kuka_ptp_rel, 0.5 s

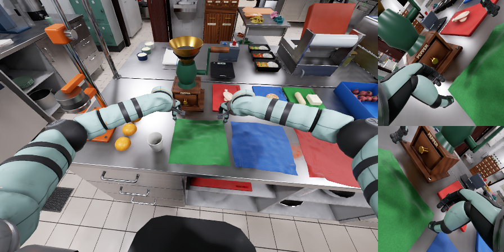R joints 73 42 -76 83 65 -61 72, 596 -103 918, 1 0 -100, 97 25 0, 34, tips 13 17 105, 18 63 105, 3 64 105. L joints 61 39 -59 85 61 -75 73, 593 118 917, 0 -1 -100, -99 14 0, 35, tips 13 -16 104, 18 -64 105, 4 -64 105. Torso joints 298. Base. Head 6 46. Camera 111 8 1423, 64 7 -77, 10 -100 -1

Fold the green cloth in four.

R: PTP_REL {A1 -2.31, A2 -3.47, A3 -0.17, A4 -4.88, A5 -4.20, A6 1.81, A7 2.34}
R: GRIP(35.5)
L: PTP_REL {A1 -1.69, A2 -2.75, A3 -0.93, A4 -3.62, A5 -4.63, A6 1.77, A7 1.97}
L: GRIP(36.2)
L: SET_thumb({thumb_x 0.1, thumb_y 0.3, thumb_z 0.1})
L: SET_index({index_x 0.0, index_y -0.3, index_z 1.0})
L: SET_middle({middle_x 0.0, middle_y -0.9, middle_z 0.0})
